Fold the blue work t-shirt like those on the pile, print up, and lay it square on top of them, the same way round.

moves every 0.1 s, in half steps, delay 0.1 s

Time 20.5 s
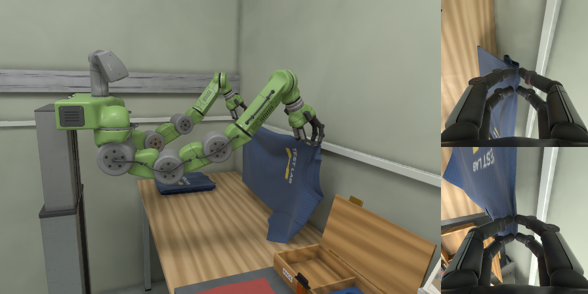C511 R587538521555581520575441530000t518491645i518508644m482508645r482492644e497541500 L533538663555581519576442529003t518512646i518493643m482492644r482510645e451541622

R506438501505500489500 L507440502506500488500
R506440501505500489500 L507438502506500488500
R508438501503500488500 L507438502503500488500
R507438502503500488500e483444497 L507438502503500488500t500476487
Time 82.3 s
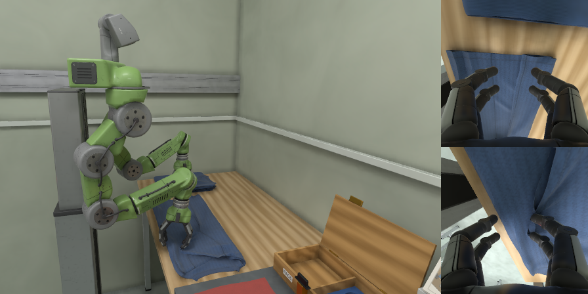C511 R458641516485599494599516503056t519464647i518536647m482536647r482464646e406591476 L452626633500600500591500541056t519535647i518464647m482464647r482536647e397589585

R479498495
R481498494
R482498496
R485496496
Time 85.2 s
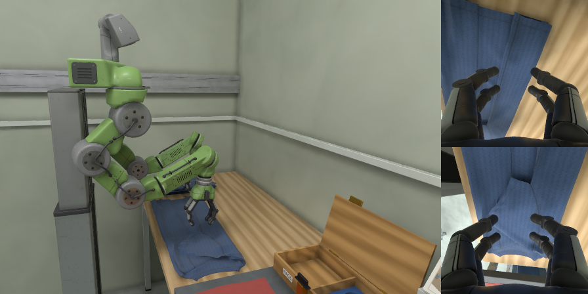C511 R485622526491599495591510540054t519465647i518535647m482535647r482465647e427580491 L471623617500600501583500556053t519535647i518465647m482466647r482534647e405589588

R582492527502482496500 L547490459500488500500
R580490528502480496500 L547490456500488500500t500499500i500502500m500501500r500499500
R580492528505480496500i500499500m500499500r500501500 L545490457499488498500i500501500
R580492528505482496500 L545490457499488498500
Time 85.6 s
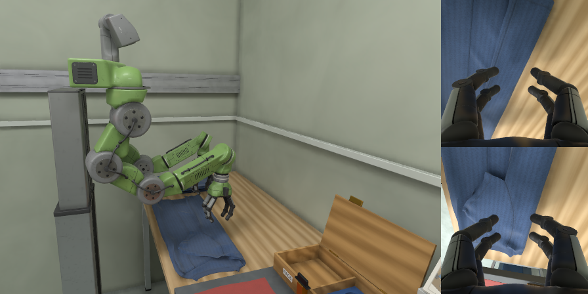C511 R502620532493600496585508552053t519466647i518535647m482535647r482466647e442579499 L481622608500600501578500563053t519534647i518466647m482466647r482534646e412587589

R580492528504482495500 L547490459499488498500
R580492528504482495500t500501500i500498500m500499500r500501500 L547490459499488498500t500499500i500502500m500502500r500498500
R580492528504482495500i500499500 L547490459499488498500i500501500m500501500r500499500
R580492528504482495500 L545490457500488500500i500502500m500501500r500499500
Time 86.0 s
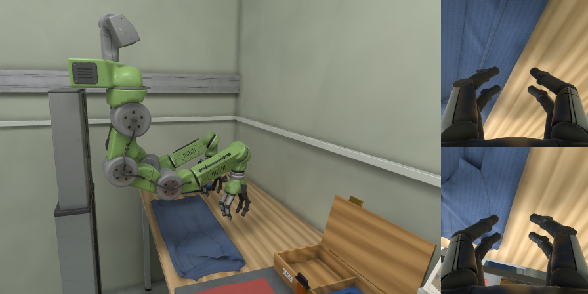C511 R519619539495600497578506563052t519466647i518534647m482534647r482466647e456577506 L491620600500600501572500570051t519534647i518467647m482467647r482533647e420585588

R580492528504482495500t500501500i500499500m500499500 L545490457499488498500i500500499
R580492528504482495500 L545490457499488498500
R580490528504482495500 L547490459499488498500
R578490529504482495500t500501500i500498500m500499500r500501500 L547488459499488498500t500499500i500501500m500501500r500499500
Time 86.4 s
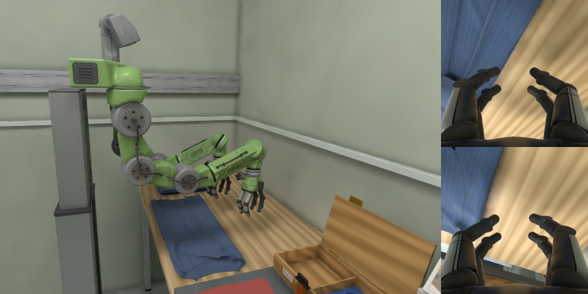C511 R536618545497600498569503572050t519467647i518533647m482533647r482467647e470573512 L501619591500600500565500576050t519533647i518468646m482467647r482532647e430584586

R578492529504482495500i500499500 L545490457499488498500i500500501
R573492526504484495500 L542490459502490499500
R546494516502490496500 L526492474502494499500
R516496505
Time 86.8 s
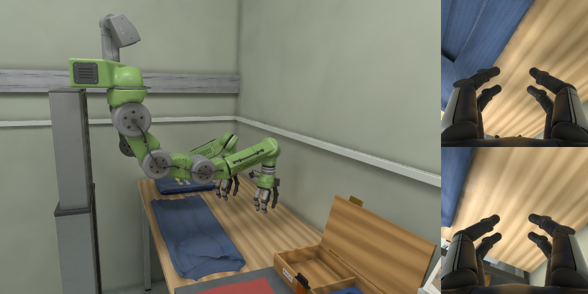C511 R552617551498600500559501580048t519468647i518532647m482533647r482467647e484566518 L512617583500600501559500581049t519532647i518467647m482468647r482532647e439582583

hold
L496496501499500498500
hold
hold
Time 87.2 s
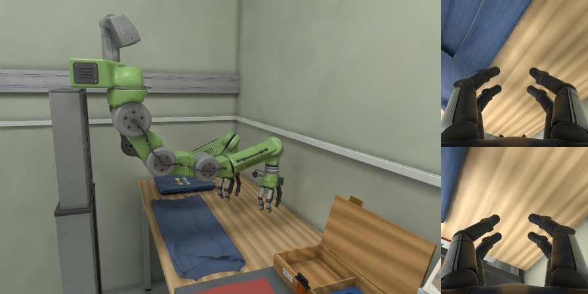C511 R555616551500600500558500581048t519468647i518532647m482533647r482468647e486565518 L513617581500600501558499582049t519532647i518467647m482468647r482532647e440581583

hold
hold
B500500502
B499499509
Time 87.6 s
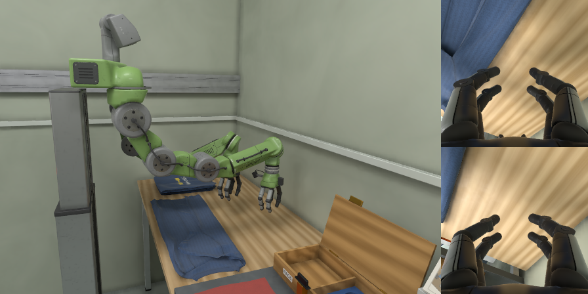C511 R555616551500600500558500581048t519468647i518532647m482533647r482468647e486565518 L513617581500600501558499582049t519532647i518467647m482468647r482532647e441581583

B497497519
B494495530
B492493540
B490492550
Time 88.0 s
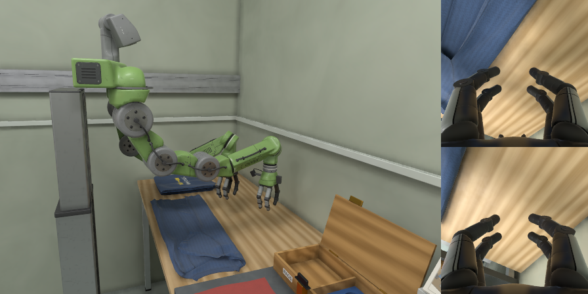C511 R553616558500600500554500584048t519468647i518532647m482533647r482468647e485565522 L510617586500600501554500584049t519532647i518467647m482468647r482532647e437581584

B489491558
B488490565
B487488572
B486487578
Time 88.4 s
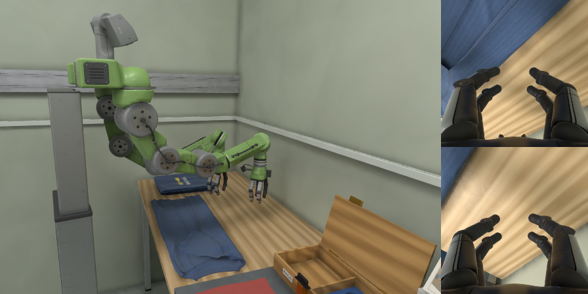C511 R544616578500600500540500592048t519468647i518532647m482533647r482468647e483565531 L497617598500600501540499592049t519532647i518467647m482468647r482532647e425581585

B486486581
B485486583
B485486584
B485486584
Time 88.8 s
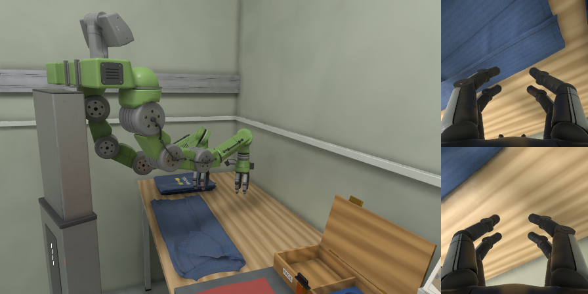C511 R526616604500600500518500598048t519468647i518532647m482533647r482468647e477565545 L475617613500600500518500598049t519532647i518467647m482468647r482532647e409581584

B485486584
B485487581
B486488576
B487489570
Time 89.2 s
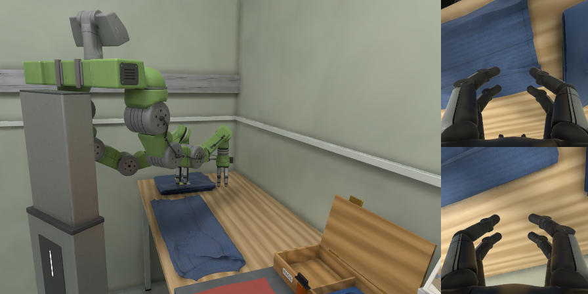C511 R501616626500600500494500600048t519468647i518532647m482533647r482468647e468565557 L450617623500600500494500600049t519532647i518467647m482468647r482532647e392581578

B489490563
B490491556
B491492547
B493494538
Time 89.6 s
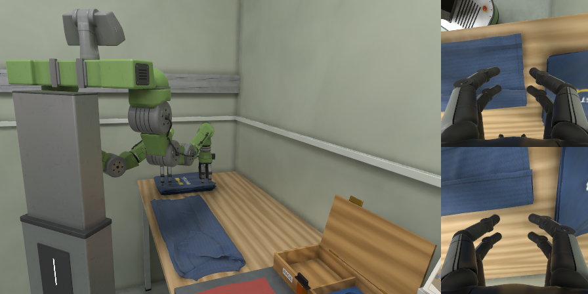C511 R479616638500600500476500597048t519468647i518532647m482533647r482468647e459565564 L429616626500600500475499597049t519532647i518467647m482468647r482532647e381581572

B495496527
B497497517
hold
hold
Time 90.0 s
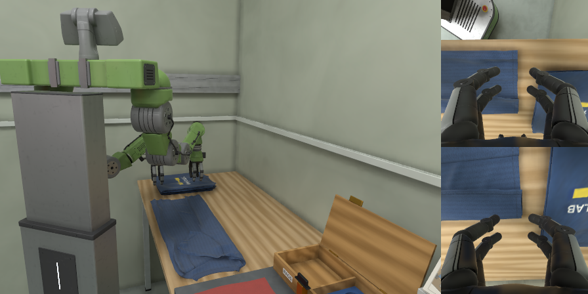C511 R468616642500600500467500595048t519468647i518532647m482533647r482468647e454565567 L419617626500600500467499594049t519532647i518467647m482468647r482532647e376581568

hold
hold
hold
R498500497 L498500497
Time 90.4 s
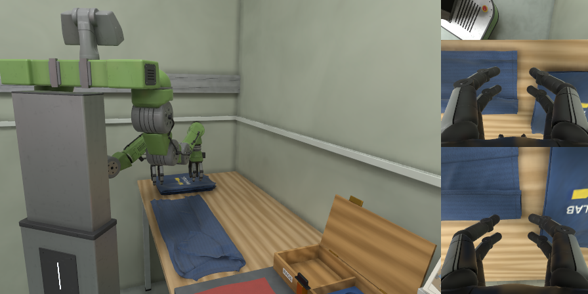C511 R468616643500600500467500594048t519468647i518532647m482533647r482468647e454565567 L419617626500600500467499594049t519532647i518467647m482468647r482532647e376581568

R497518492 L500518490
R499538488500498500500 L502538486500498500500
R498550487 L504548485
R499546488 L504546485
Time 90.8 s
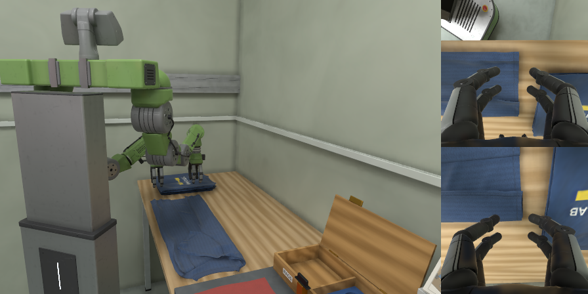C511 R467620642500600500467500594048t519468647i518532647m482533647r482468647e454567566 L419621625499600500467499594049t519532647i518467647m482468647r482532647e375584567

R497544490502498499500e499528491 L502542486
R499542488 L502540486502498499500e495520489
R497538490500498500500 L502538486e495514489
R499532491 L502534489499498498500
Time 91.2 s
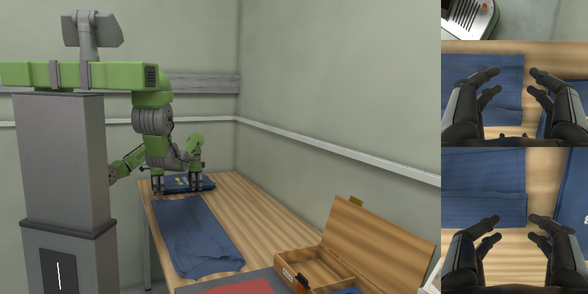C511 R467630640500600500466500594048t519468647i518532647m482533647r482468647e454573564 L420630622499600500466499594049t519532647i518467647m482468647r482532647e374590564

R500532493500498500500 L499534488499498498500
R498528494 L501528492
R499524496502498499500 L500524493500498500500
R496522495 L499520496
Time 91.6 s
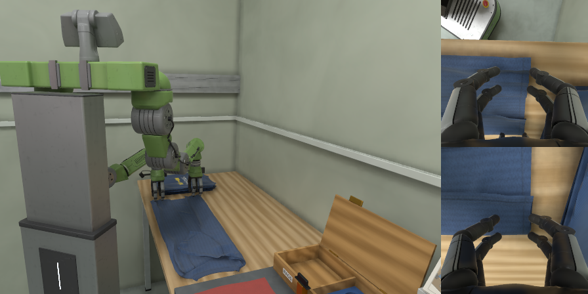C511 R467637639500600499465500594048t519468647i518532647m482533647r482468647e454575563 L421637620500600500465500594049t519532647i518467647m482468647r482532647e373592562

R498518497 L498518497
R499514498 L499516498
R500514497 L499514498
R499512498 L499512498
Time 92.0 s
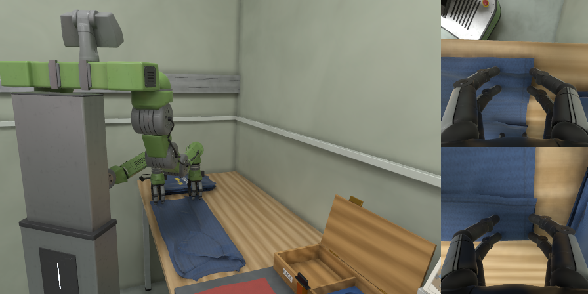C511 R467641638500600500464500593048t519468647i518532647m482533647r482468647e454576562 L421641620500600500464500593049t519532647i518467647m482468647r482532647e373593561

R498512497 L499512498
R499508498 L499510498i500501499
R500508497 L499506498
R500506497 L499506498r500501500
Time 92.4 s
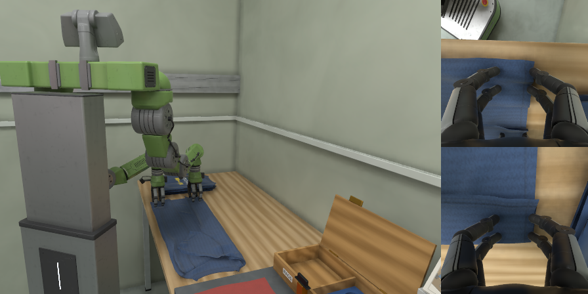C511 R467644638500600500464500593048t519468647i518532647m482533647r482468647e454577562 L421644620500600500464500593049t519532647i518468647m482468647r482532647e373593561

hold
Lm500499500
Ri500501500
Li500500501
Rt500502500i500498500m500497500r500503500 Lt500498500i500502501m500502500r500498501
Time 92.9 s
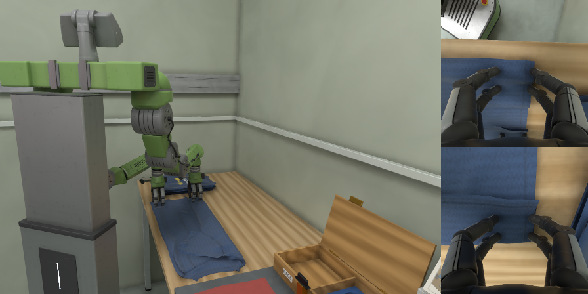C511 R467644638500600501464500593048t519468647i518532647m482532647r482468647e454577562 L421644620500600500464500593048t519532647i518468646m482468647r482532646e372593561

R499504498t500506499i500492499m500492499r500508499 Lt500494499i500508499m500508499r500492499
Rt500512497i500482496m500483496r500517496 L497504500t500487497i500518496m500519496r500482496
R497504500t500521493i500471490m500471490r500529490 Lt500479493i500530489m500530489r500470489
Rt500519493i500474490m500474490r500526490 L498502501t500481494i500526490m500526490r500474490
Rt500509498i500488497m500488497r500512497 Lt500491498i500512497m500511497r500489497
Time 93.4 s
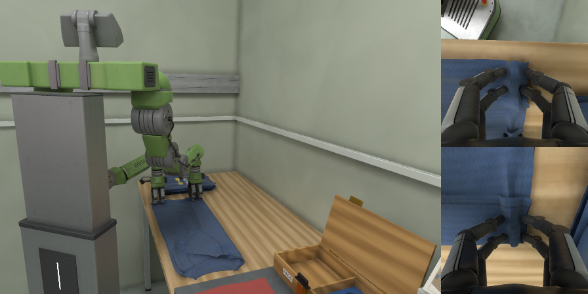C511 R467645639500600500464500593017t519481643i518515643m482515643r482484643e454577562 L421645620500600500464500593018t519518643i518485643m482486642r482514642e372593561

Rt500502502i500499502m500498501r500503501 L497498500t500498502i500500503m500503502r500498502
Rt500500502i500502503m500501502r500500502 Lt500501502i500497503m500500502r500501502
Rt500499502i500502502m500501502r500499502 Lt500501502i500497502m500499502r500501502
Rt500497501i500505502m500503502r500497502 Lt500504501i500495502m500496501r500504502
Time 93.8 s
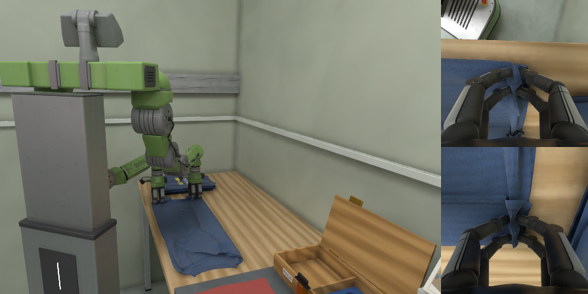C511 R467645639500600500464500593007t519486644i518510643m482512643r482488643e454577563 L421645620500600500464500593006t519513644i518490643m482490643r482510643e372593561

R500502500t500492502i500511503m500509503r500491503 Lt500508502i500490503m500490503r500510503
Rt500490502i500514503m500512502r500488502 Lt500511502i500487503m500486503r500513503
R499502498t500491502i500513502m500512502r500488502 Lt500510501i500488502m500487502r500513502
Rt500493501i500510501m500510501r500490501 Lt500508501i500490502m500489502r500511502
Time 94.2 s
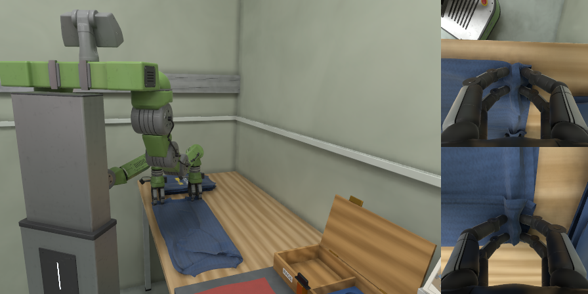C511 R467645639500600500464500593022t519480646i518518645m482518645r482481645e454576563 L421645620500600500464500593023t519520646i518481645m482483645r482518645e372593561

Rt500494501i500508501m500508501r500493501 Li500493501m500491501r500509501
Ri500506501m500506501r500495501 Li500495501m500492502
Rt500501500i500501501m500500501r500500501 Lt500499500i500501500m500499501r500501501
Rt500505499i500494499m500493499r500507499 L498504501t500496499i500508498m500506499r500494499
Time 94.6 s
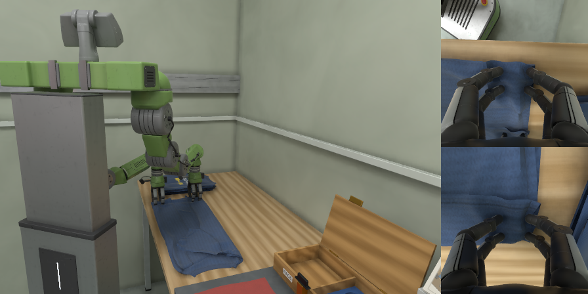C511 R467644639500600500464500593036t519474647i518526646m482527646r482473646e454576563 L421645620500600500464500593038t519527646i518473647m482474646r482526646e372593561

R499504498t500515495i500480493m500479493r500521493 Lt500485496i500522493m500521493r500479494
Rt500524491i500467486m500467486r500533486 Lt500477491i500533485m500533485r500467486
Rt500518493i500475489m500475489r500525489 Lt500480492i500528487m500528487r500472487
Rt500507498i500491498m500489497r500511497 Lt500491498i500511497m500512497r500488496
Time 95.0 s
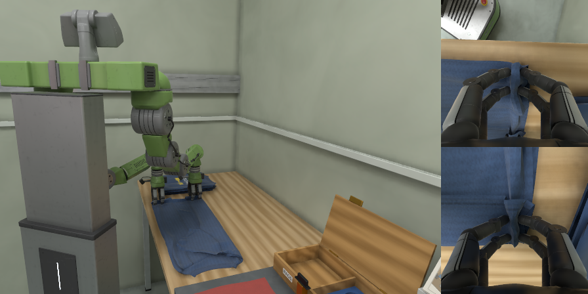C511 R467645639500600500464500593004t519488642i518508640m482510641r482490641e454576563 L421645621500600500464500593006t519513643i518492641m482491641r482510641e372593561

Rt500505499i500494499m500491498r500508498 Lt500493499i500508499m500509498r500490497
R499500498t500499501i500501502m500499501r500501501 Lt500499501i500499502m500501502r500498501
Rt500491504i500513506m500510505r500489505 L497502500t500504502i500492504m500493504r500506503
Rt500490504i500515506m500512505r500488505 Lt500506502i500489504m500490504r500508503
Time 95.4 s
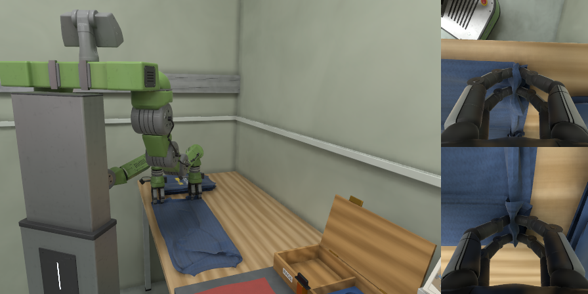C511 R467645639500600500464500593004t519488643i518508642m482511643r482490643e454576563 L421645621500600500464500593005t519513644i518492643m482491643r482510643e373593561

R499502498t500491504i500514505m500511504r500489504 Lt499506502i500489503m500489503r500509503
Ri500510503m500508503r500492503 Lt499505502i500492502m500490503r500508503
Rt500501501i500501501m500501501r500499501 Lt500501501i500498501m500496502r500503502
Rt500507498i500490497m500490497r500510497 L498504501t500496499i500507498m500506499r500495499
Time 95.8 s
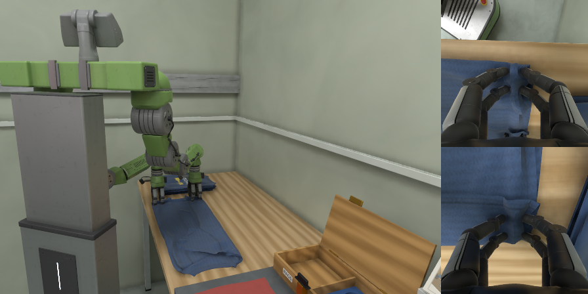C511 R467644640500600501464500593026t519479648i518521647m482521648r482479648e454576563 L420645621500600500464500593021t518518646i518481646m482483646r482517646e372593561

R499508498t500514495i500481493m500481493r500519493 Lt500489496i500517494m500516494r500486495
Rt500513495i500481493m500481493r500519493 Lt500486494i500521491m500521491r500481492
Rt500506498i500492497m500491497r500509497 Lt500491497i500513495m500513495r500487495
Rt500502500i500498500m500497500r500504499 Lt500496499i500505499m500506498r500493498
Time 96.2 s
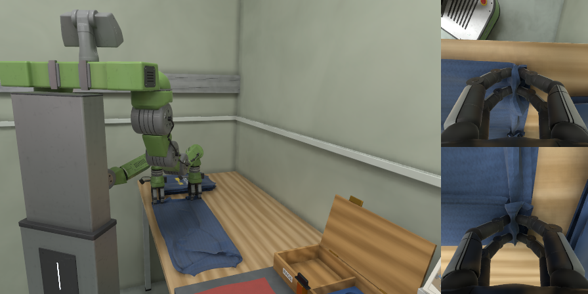C511 R467645640500600500464500593004t519489645i518508643m482509644r482489644e454576564 L420645621500600500464500593004t518511644i518491643m482491643r482510644e373593562

Rt500501500i500500501m500499500r500502500 Lt500499500i500502500m500503500r500497499
Rt500502499i500498500m500496499r500505499 Lt500495498i500507498m500508497r500492497
Rt500502500i500498500m500497500r500504499 Li500507498m500508498
Rt500506498i500492497m500492497r500510496 Lt500489496i500514494m500515493r500484493
Rt500512495i500485493m500484492r500517492 Lt500483492i500522488m500523488r500476488
R499504498t500519490i500475486m500474485r500527485 Lt500480489i500527484m500528483r500471483
Rt500522488i500471482m500470482r500531481 Lt500479489i500528483m500529482r500470482
Rm500470482r500531481 Li500528483
Lm500529482r500470482
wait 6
R500486500 L498486501
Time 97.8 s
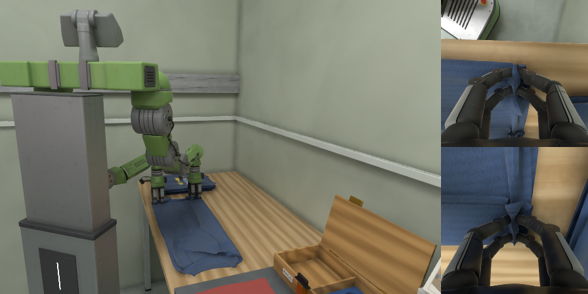C511 R467645640500600500464500593001t519490645i518507644m482508644r482491645e454576564 L420645621500600500464500593002t518510645i518492644m482492644r482510644e373593562

R498470501 L497470502
R497458502r500531481 L498458504
R497456500 L498456501
R497454500 L498454501i500529483
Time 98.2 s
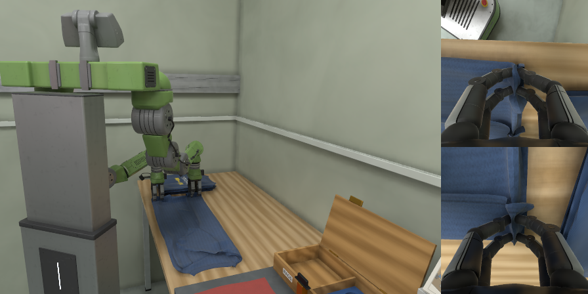C511 R467639640500600500464500593001t519490645i518507644m482508644r482491645e453575563 L420639622500600500464500593002t518510645i518492644m482492644r482510644e373592562

R498454501 L497456500
R498456501 L498458501r500469482
R498458501 L498458501t500479488
R498458501 L498458501
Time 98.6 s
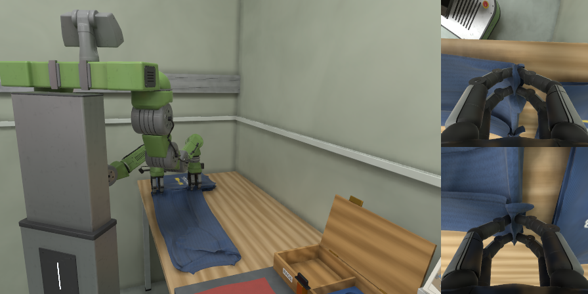C511 R466630641500600500464500593001t519490645i518507644m482508644r482491645e453573564 L420630622500600500464500593002t518510645i518493644m482492644r482509644e374590564

R498460501 L498460501m500530482
R497472500 L497474500500500500500
hold
hold
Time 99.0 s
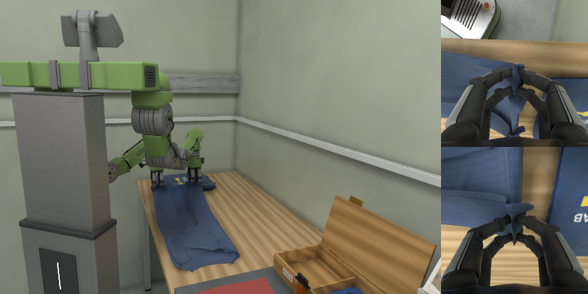C511 R466624641500600500464500593001t519490645i518507644m482508644r482491645e453570565 L420624623500600500464500593001t518510645i518493644m482492644r482509644e375586565

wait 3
R498498497
L498498497
R498498497
hold
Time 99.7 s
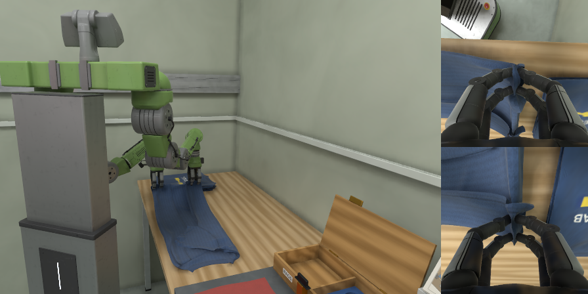C511 R466624641500600500464500593001t519490645i518507644m482508644r482491645e453570565 L420624623500600500464500593001t518510645i518493644m482492644r482509644e375586565

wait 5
R499494498 L499494498
R497476502504500502500 L497476502504500502500
R495456506510500503500 L493458508510500503500
R494446509511500505500 L493446510512500503500
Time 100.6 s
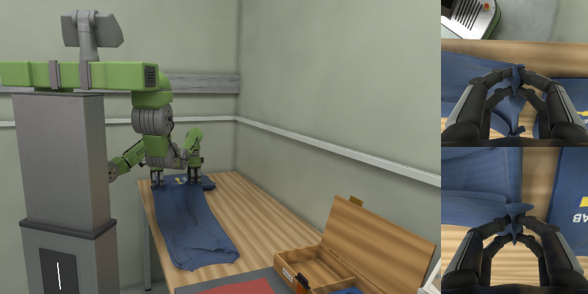C511 R466622642500600501464499593001t519490645i518507644m482508644r482491644e453570565 L420622623500600501464499593001t518510645i518493644m482492644r482509644e375586565

R494446509511500505500 L494446509511500505500
R494448512512500506500i500471482 L495448511512500506500
R494450512511500505500 L494450512512500506500
R495450511511500505500 L494450512511500505500
